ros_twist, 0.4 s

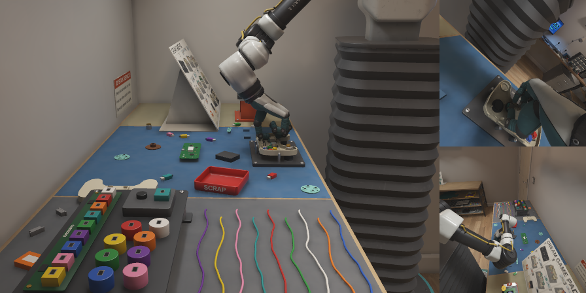R 273 -331 33, 0 1 -100, -30 95 1, 5, tips 18 32 106, 18 62 107, 6 43 74, -10 40 66, -22 39 60. Base. Camera 1369 -256 372, -93 -19 -31, -20 98 0

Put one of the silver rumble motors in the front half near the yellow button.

twist: {linear: {x: 0.000, y: 0.000, z: 0.000}, angular: {x: 0.00, y: 0.00, z: 0.00}}
gripper: {position: 0.000}
thumb: {thumb_x: 0.000, thumb_y: -0.003, thumb_z: 0.000}
index: {index_x: 0.000, index_y: -0.009, index_z: -0.002}
middle: {middle_x: 0.000, middle_y: 0.000, middle_z: 0.000}
ring: {ring_x: 0.000, ring_y: 0.000, ring_z: 0.000}
little: {little_x: 0.000, little_y: 0.000, little_z: 0.000}
cmd_vel: {linear: {x: 0.000, y: 0.000}, angular: {z: 0.000}}
